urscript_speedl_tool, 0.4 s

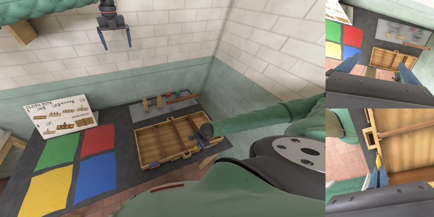R 252 751 313, 0 100 0, -33 0 95, 4. L -231 206 617, 0 100 0, 94 0 34, 110. Base. Head -20 48. Camera 864, 0 75 66, 100 0 0

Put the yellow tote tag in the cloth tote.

speedl(in_tool([0.002, -0.001, 0.023, 0.00, 0.00, 0.00]), a=5) # right
rq_move(255) # right
speedl(in_tool([0.000, 0.000, 0.000, 0.00, 0.00, 0.00]), a=5) # left
rq_move(0) # left
set_base([0.000, 0.000, 0.000])
set_head([0.00, 0.00])
